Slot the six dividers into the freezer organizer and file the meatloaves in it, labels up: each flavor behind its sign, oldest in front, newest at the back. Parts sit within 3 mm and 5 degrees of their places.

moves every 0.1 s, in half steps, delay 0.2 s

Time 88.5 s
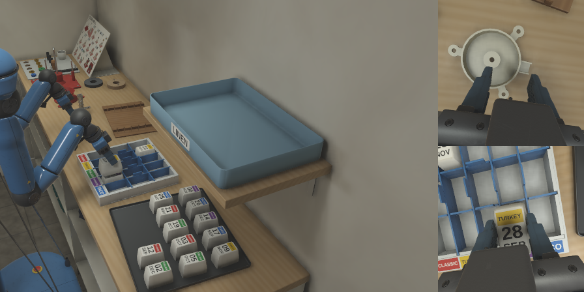C533 R408754613538590521548500412046e349748547 L345761706534592519550500414055e291748635

R457500577502496501500
R468500560
R482498533
R494498510
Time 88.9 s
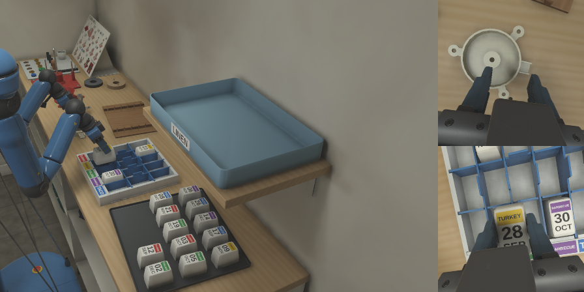C533 R399755630538590521549500413046e352747557 L345761706534592519550500414055e291748635

hold
R501498498
hold
hold
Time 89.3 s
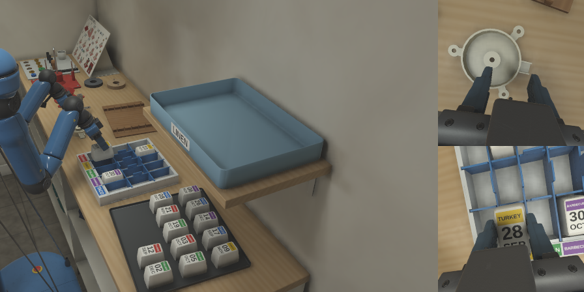C533 R396755636538590522550500413046e352747560 L345761706534592519550500414055e291748635

R500520500
R499542497
R499558497
R500562500
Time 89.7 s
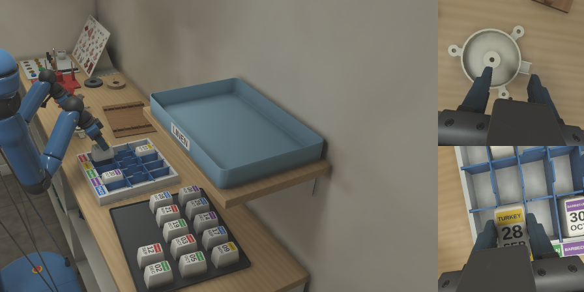C533 R396757636538590522550500413046e352747559 L345761706534592519550500414055e291748635

R498550499
R498532499
R498514499
hold
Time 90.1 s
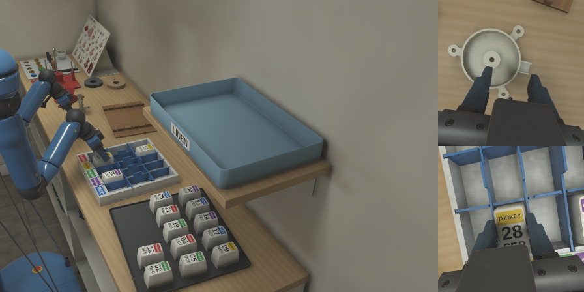C533 R396769636538590522550500413046e350748553 L345761705534592519550500414055e291748635

R500500500
hold
R500500500500498500506
hold
hold
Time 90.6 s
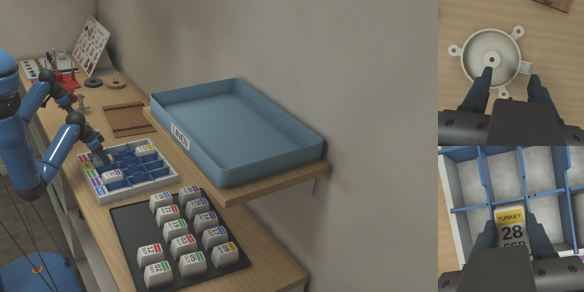C533 R396771636538590522550500413046e349748553 L345761706534592519550500414055e291748635

hold
hold
hold
R500494500
R501470498
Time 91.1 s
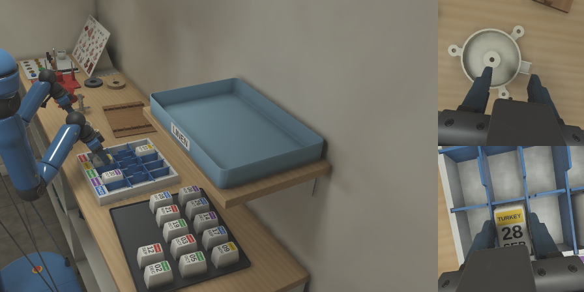C533 R396772636538590522551500414052e349748552 L345761706534592519550500414055e291748635

R506446494500502500506
R534454471
R566474446
R578492433500502500500
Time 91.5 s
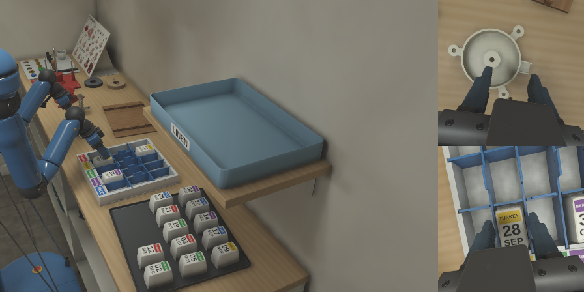C533 R397764635538590522550500413052e350748555 L345761706534592519550500414055e291748635

R582500428
R583502429500502500500
R582504431498502499500
R581504432498502499500
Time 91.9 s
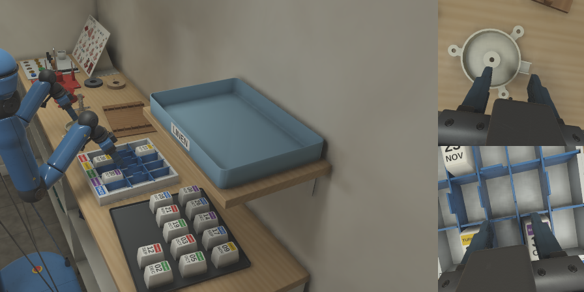C533 R415762620538590522549501413058e351748551 L345761705534592519550500414055e291748635

R581504432498504499500
R582502431
R582502431
R582502431500502500500
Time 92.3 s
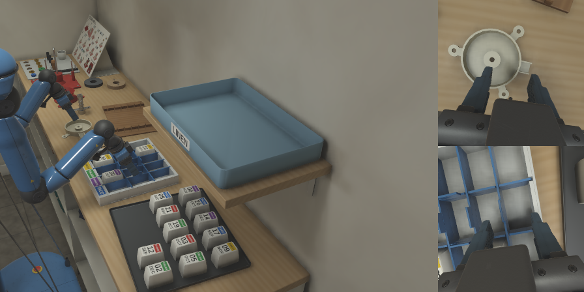C533 R433763605538590521548500412058e354748549 L345761706534592519550500414055e291748635

R579502431500504500500
R579502431
R578504433
R570502442498502499500
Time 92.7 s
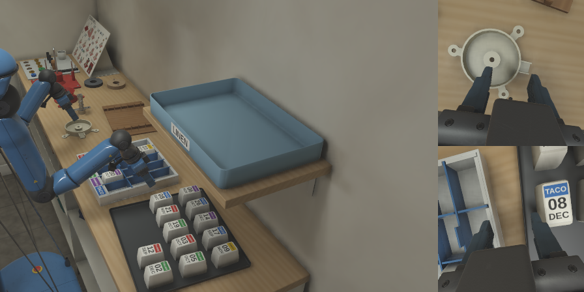C533 R451764589538590521546501411058e361747550 L345761706534592519550500414055e291748635

R556500455
R530500474
R508500491
hold
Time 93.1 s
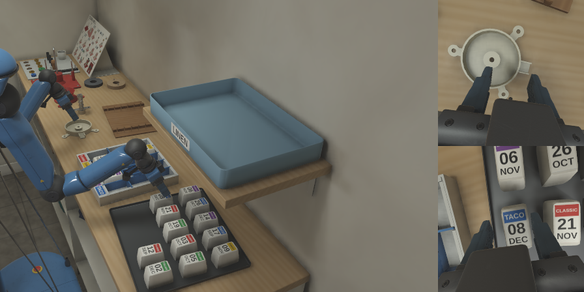C533 R465764577538590520546500411058e371745549 L345761705534592519550500414055e291748635

hold
hold
R500514500500502500497
R497528501
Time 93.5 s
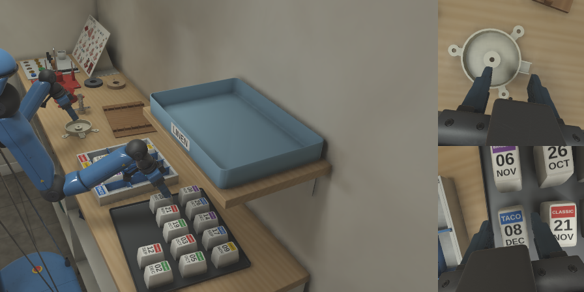C533 R465764577538590520546500411058e372745549 L345761706534592519550500414055e291748635

R496534500
R496532500
R498518499501500498497
hold
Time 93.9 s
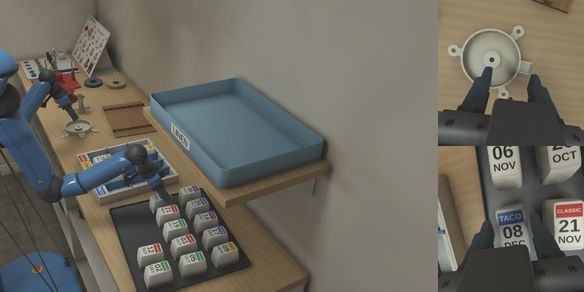C533 R465770577538590519545500411055e369745548 L345761706534592519550500414055e291748635

R500500500500500500497
hold
R500500500500500500497
hold
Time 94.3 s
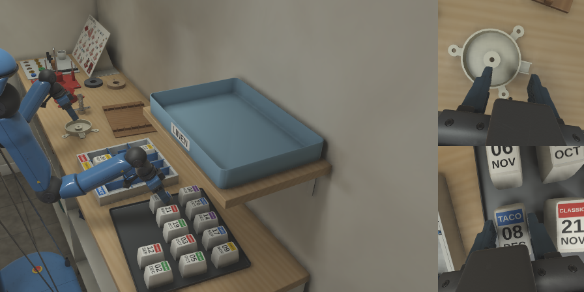C533 R465772577539590520545500411050e368746548 L345761706534592519550500414055e291748635

R500498500500500500497
hold
hold
hold
hold
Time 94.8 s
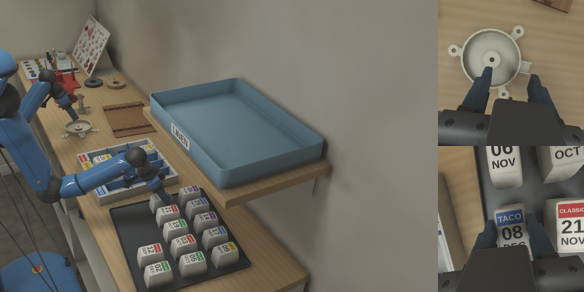C533 R465772577539590520545500411046e368746548 L345761706534592519550500414055e291748635

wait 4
R498468499
R497438501
R499418506
R498412518
R494440552500498500500
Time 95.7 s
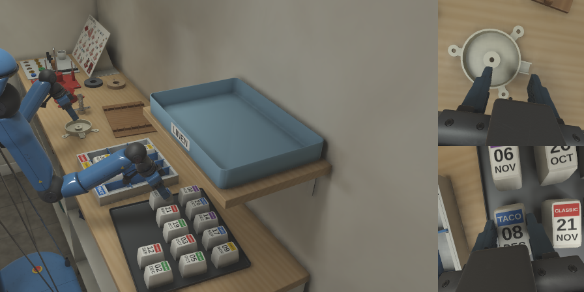C533 R465765577539590520545500411046e370745549 L345761706534592519550500414055e291748635

R492476586500496500500
R490496601500496500500
R490502604500496500500
R490504601500496500500
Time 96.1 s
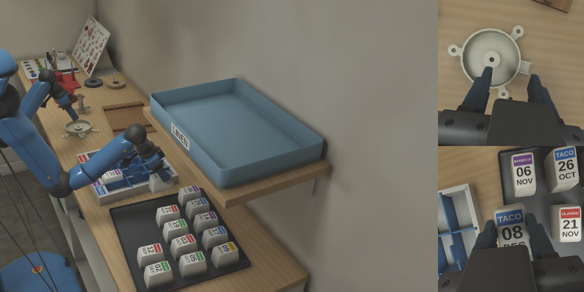C533 R464753588539590520546500411046e377743554 L345761705534592520550500414055e291748635

R490504597500496500500
R490502585
R492502568503498499500
R496500537
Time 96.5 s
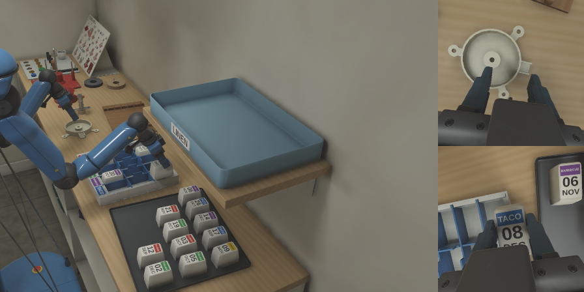C533 R462754610538590521549499413046e379740562 L345761706534592519550500414055e291748635

R498498511500498500500
hold
hold
hold
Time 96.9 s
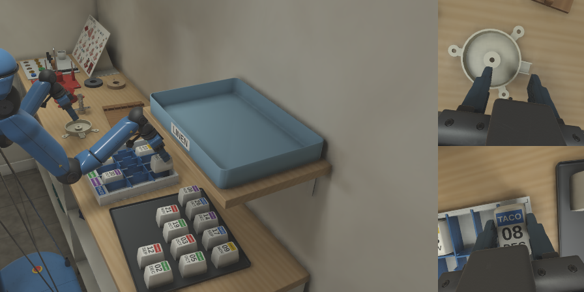C533 R461755620538590522549500413046e380739567 L345761706534592519550500414055e291748635

hold
R499520497
R498542496
R498556496
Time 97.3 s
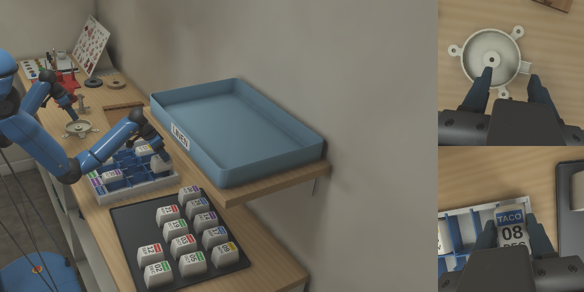C533 R461755620538590522550500413046e380739566 L345761706534592519550500414055e291748635

R499562497
R500550500
R500532500
R498514499
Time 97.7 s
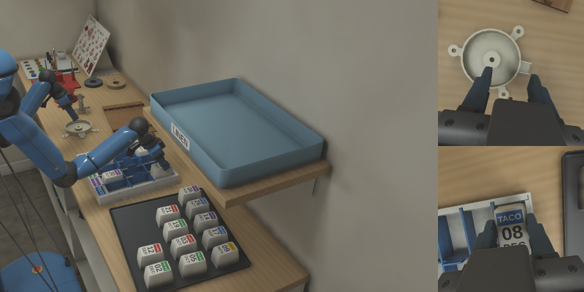C533 R460767619538590522550500413046e376741564 L345761706534592519550500414055e291748635

hold
hold
hold
R501496503
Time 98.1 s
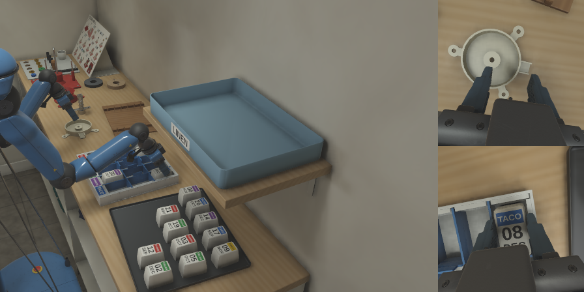C533 R460771619538590522550500413046e375741563 L345761706534592519550500414055e291748635

hold
R501498503
R500500500500500500506
hold
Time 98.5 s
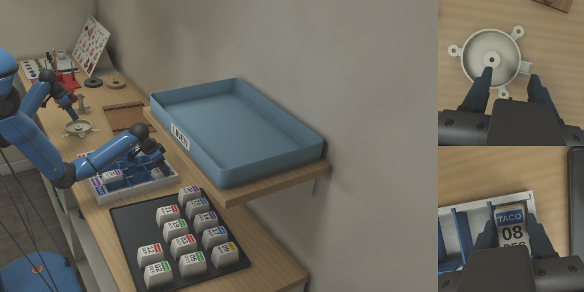C533 R461771620538590522550500413046e375741563 L345761706534592519550500414055e291748635

hold
hold
R500496500
R500470500
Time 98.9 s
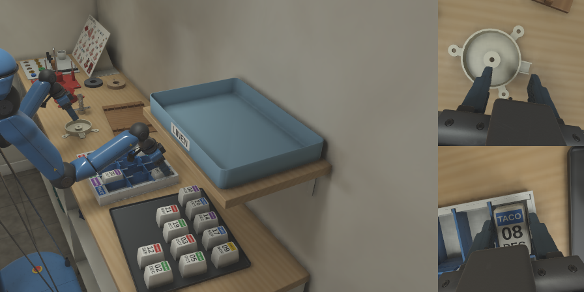C533 R461771620538590522550500413052e375741563 L345761706534592519550500414055e291748635

R500446493500502500506
R501454456
R502474417500502500500
R502490398500504500500
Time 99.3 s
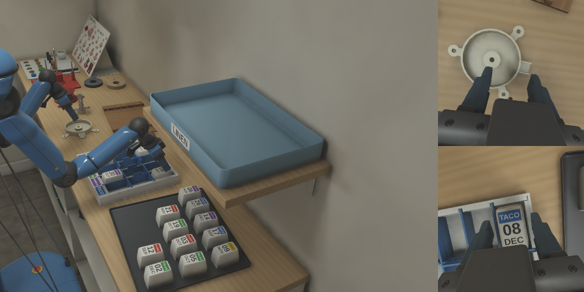C533 R461765619538590521549500413058e377741564 L345761706534592519550500414055e291748635

R504498394500504500500
R504502394500504500500
R503504396500506500500
R503504396
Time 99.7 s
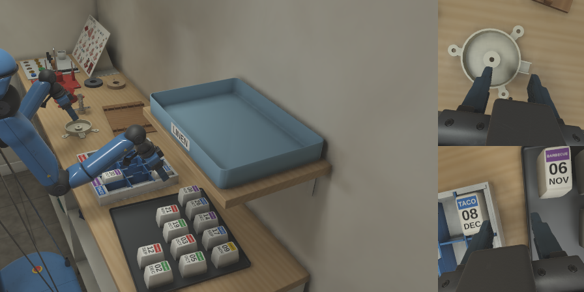C533 R461762595539590521547500412058e373743556 L345761705534592519550500414055e291748635

R503502396499504502500
R502502393497504501500
R502502393498504499500
R503502396500506500500
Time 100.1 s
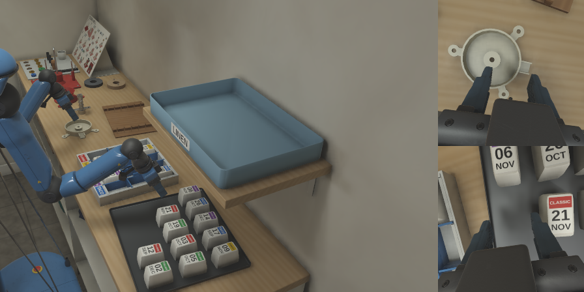C533 R462762572539590520544501410058e369745548 L345761706534592519550500414055e291748635

R504502397500506500500
R504502394
R504502394498504499500
R503502396498506499500
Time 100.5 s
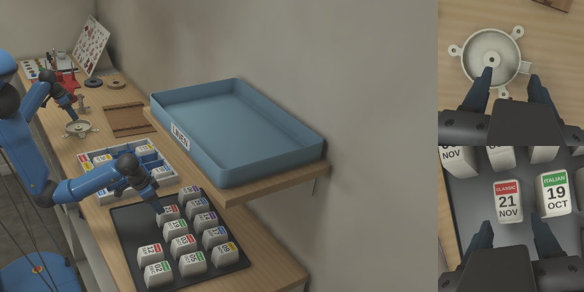C533 R462763549540590519541501409058e367746542 L345761706534592519550500414055e291748635

R503502396499506502500
R503502396499504502500
R503502396500504500500
R503502411500504500500
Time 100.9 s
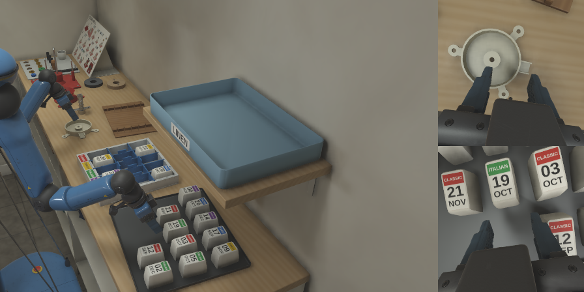C533 R463763525540590517538500407058e369745537 L345761706534592519550500414055e291748635

R502500428
R501500461498502499500
hold
hold
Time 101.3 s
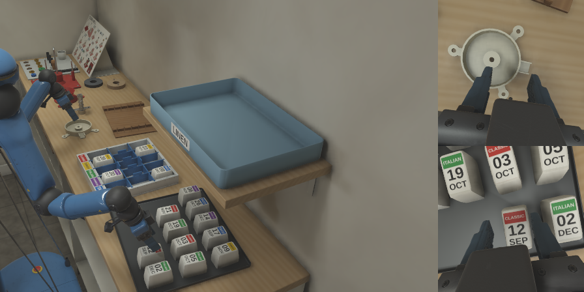C533 R463764507541590516536501407058e373743530 L345761705534592519550500414055e291748635

R499498502
R500502500500500500497
R500514500
R500528500
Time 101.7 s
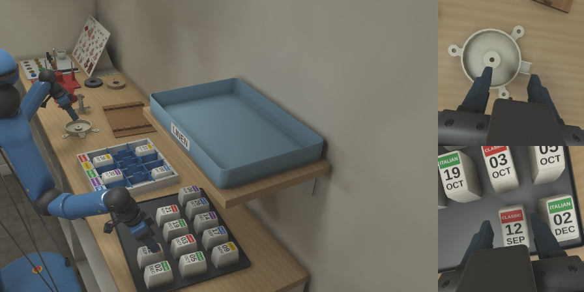C533 R463764507541590516536500407058e373743530 L345761706534592519550500414055e291748635

R500536500499502502500
R499534502
R499520502500500500497
hold
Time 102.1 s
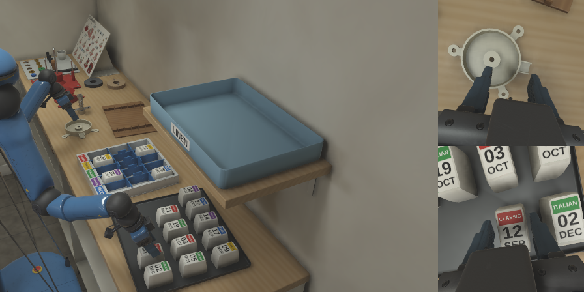C533 R463770507540590515535500406055e372744530 L345761705534592519550500414055e291748635

R500498500500500500497
hold
R500498500500500500497
hold
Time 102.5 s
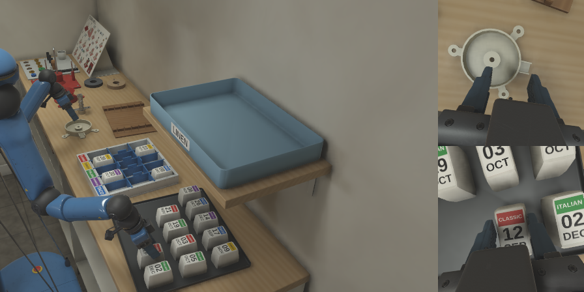C533 R463772507540590515535500406049e371744531 L345761706534592519550500414055e291748635

R500500500500500500497
hold
hold
hold
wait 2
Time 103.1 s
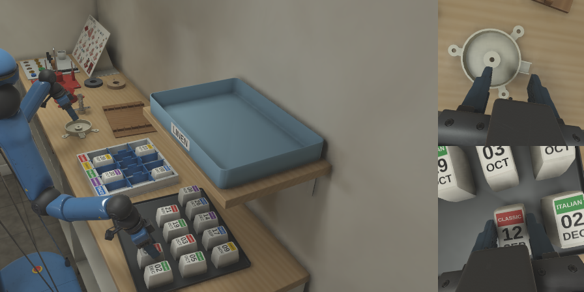C533 R463772507540590515535500406046e371744531 L345761706534592519550500414055e291748635

hold
R500502500
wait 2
R500472500
R499442502
R499416506
R490410517
R472436549
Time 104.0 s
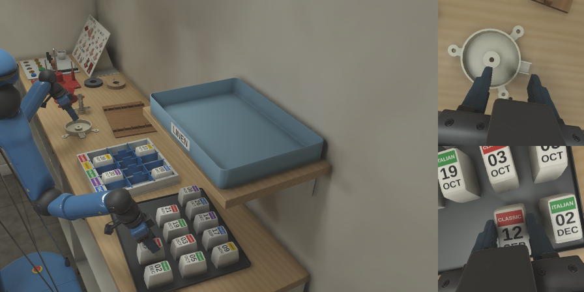C533 R463764507540590515535500406046e373744530 L345761705534592519550500414055e291749635

R456472579500498500500
R451494592500496500500
R451500595501496498500
R450500594501496498500
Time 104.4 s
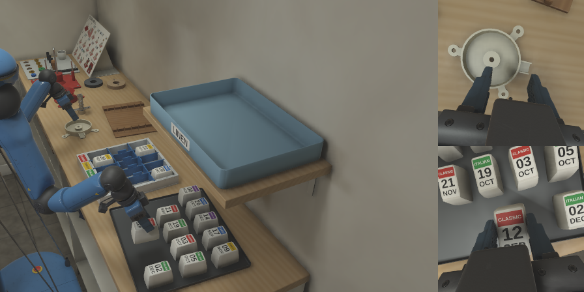C533 R456753520540590515536500407046e372744533 L345761705534592520550500414055e291748635

R451500592500496500500
R451500592500496500500
R450502594
R450502594502496501500
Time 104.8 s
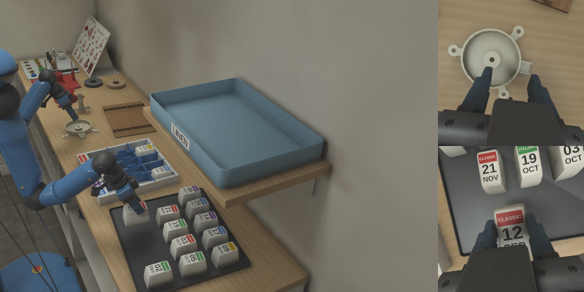C533 R446753541540590516538499408046e360747540 L345761706534592519550500414055e291748635

R450500594502496501500
R451500592500496500500
R451500592
R451500592502496501500
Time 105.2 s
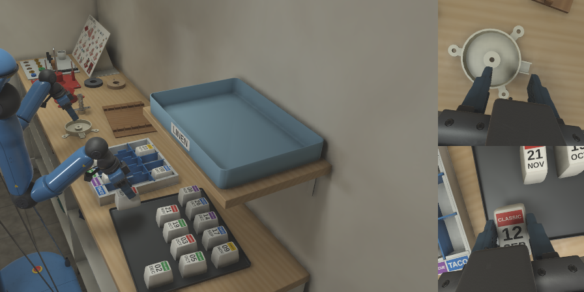C533 R435754561540590517540500409046e349748543 L345761706534592519550500414055e291748635

R451500592
R450500594502496501500
R452500595501496498500
R453502593500496500500
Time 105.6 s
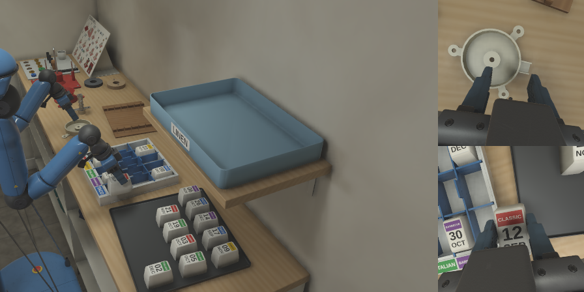C533 R424754582539590518542500409046e344748542 L345761706534592519550500414055e291748635

R450502594502496501500
R450500594502496501500
R452500595
R452500595500496500500
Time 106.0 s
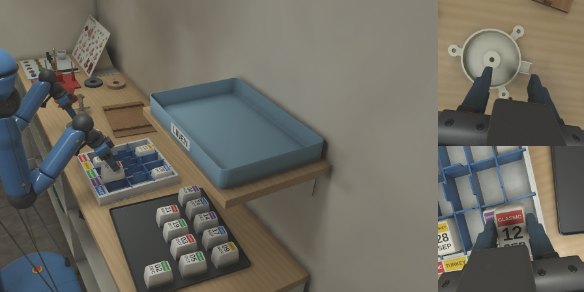C533 R413754602539590519545500411046e346748543 L345761706534592519550500414055e291748635

R453500593
R453500593502496501500
R450500594502496501500
R450500594502496501500
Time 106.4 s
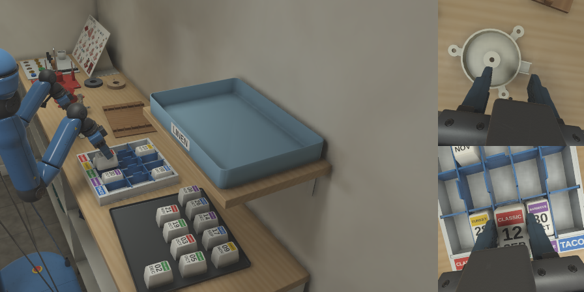C533 R402755623539590520547499411046e350748551 L345761706534592519550500414055e291748635

R452500590500496500500
R458500580500496500500
R468500565
R482498533
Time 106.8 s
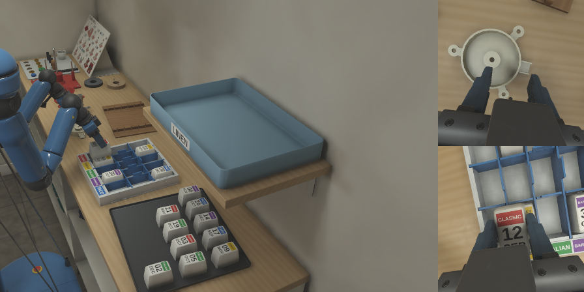C533 R391755643538590521549499413046e352746564 L345761706534592519550500414055e291748635

R495498509
hold
hold
hold
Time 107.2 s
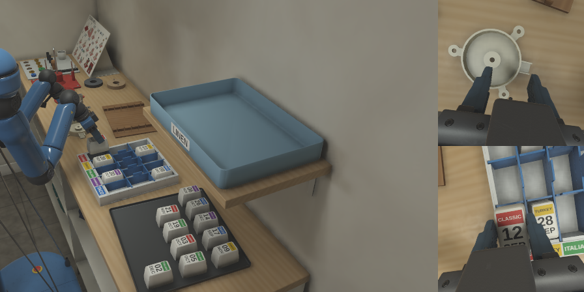C533 R388755650538590521550499413046e352744570 L345761706534592519550500414055e291748635

hold
R500518500
R500542500
R501556498
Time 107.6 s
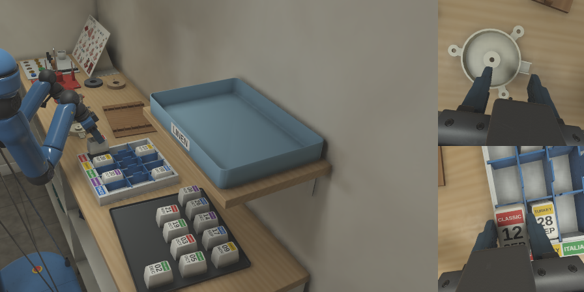C533 R388756650538590522550500413046e352744570 L345761706534592519550500414055e291748635

R499562497
R498550499
R498532499
R500512500
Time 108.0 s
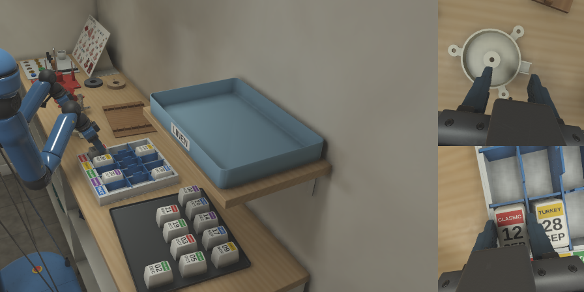C533 R388769649538590521549500413046e351746565 L345761706534592519550500414055e291748635

R500502500
hold
hold
R500502500500498500506
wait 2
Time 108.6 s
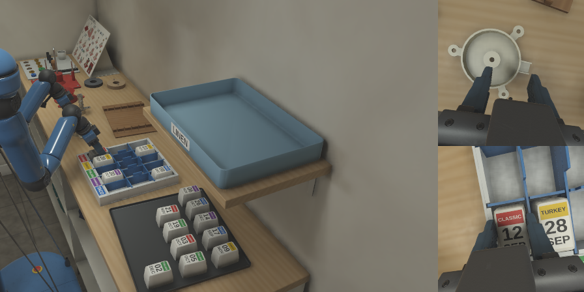C533 R388771650538590521550500413046e350746563 L345761705534592519550500414055e291748635

hold
hold
hold
R500484500
R500454500
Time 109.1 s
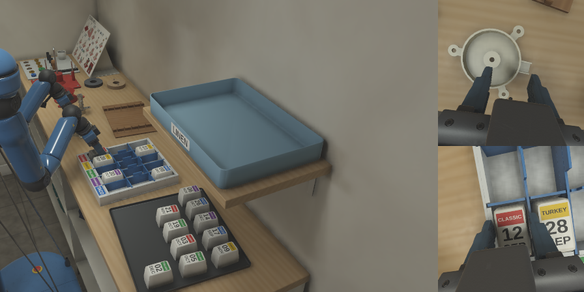C533 R388772650538590522550500414052e350746563 L345761706534592519550500414055e291748635

R516446482500502500507
R544462452500504500500
R564482429500504500500
R573494423500504500500
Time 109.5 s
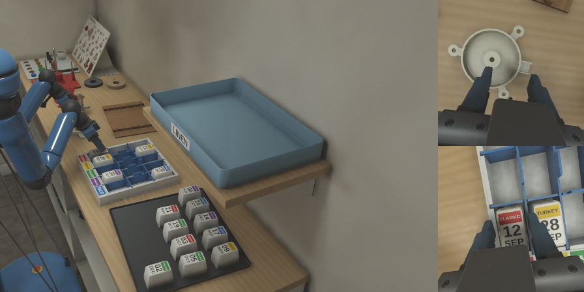C533 R390764648538590522550500413052e351746565 L345761706534592519550500414055e291748635

R574502421500504500500
R571502422500504500500
R570502423498504499500
R570500423498504499500
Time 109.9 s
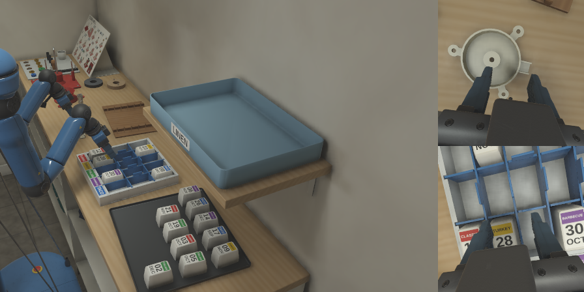C533 R405762632538590521547500412059e352747556 L345761705534592519550500414055e291748635

R571502422500504500500
R573502423500504500500
R573502423498506499500
R571502422
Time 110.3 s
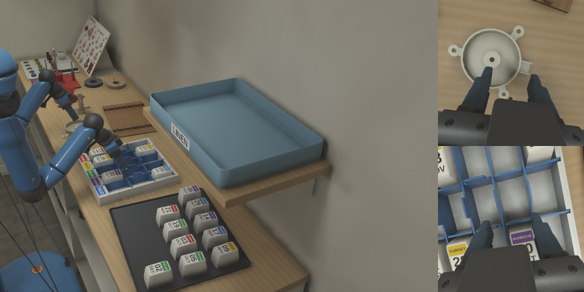C533 R419762617538590520545500411059e352748550 L345761706534592519550500414055e291748635

R571502422498504499500
R572500424500504500500
R572500424501504498500
R573502423499506497500
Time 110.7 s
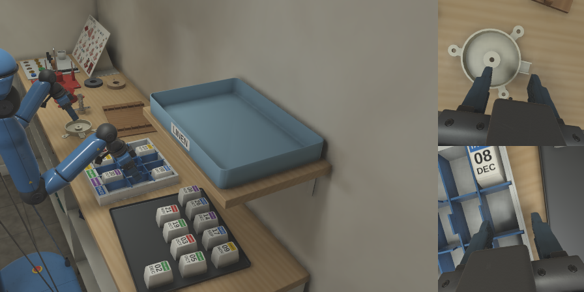C533 R437763597539590518542500409059e354748548 L345761706534592519550500414055e291748635

R571502422498506499500
R573500423
R573500423500504500500
R570502423500506500500
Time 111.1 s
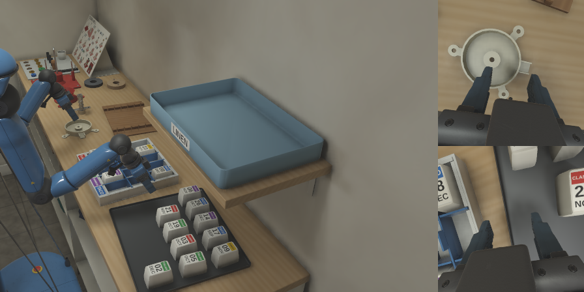C533 R453763580540590517539500408059e362747548 L345761706534592519550500414055e291748635

R564502429
R555500440498502499500
R537500459498502499500
R516498482
